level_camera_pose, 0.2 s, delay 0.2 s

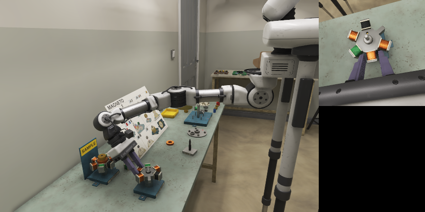R -100 473 679, 55 81 -22, -38 0 -92, 30. Base. Camera 551, -1 31 95, 100 4 0
R475618420555581478462500408030 B500500500

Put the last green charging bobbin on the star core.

R469608430554581478460502408038
